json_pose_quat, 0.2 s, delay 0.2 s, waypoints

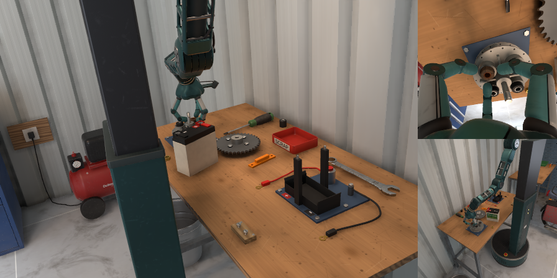R 120 480 62, 0 0 -100, -58 -82 0, 40, tips 0 -28 136, 25 14 137, -24 14 136. Base. Camera -140 -801 573, 21 89 -41, 95 -28 -11
{"arm": {"position": [0.120, 0.480, 0.062], "rotation": [0.000, 0.953, -0.302, -0.001], "gripper": 0.040, "thumb": [0.000, -0.028, 0.136], "index": [0.025, 0.014, 0.137], "middle": [-0.024, 0.014, 0.136]}, "base": [0.000, 0.000, 0.000]}

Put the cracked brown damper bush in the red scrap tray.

{"arm": {"position": [0.120, 0.480, 0.063], "gripper": 0.017, "thumb": [0.000, -0.016, 0.136], "index": [0.013, 0.008, 0.137], "middle": [-0.014, 0.008, 0.136]}, "base": [0.000, 0.000, -0.001]}
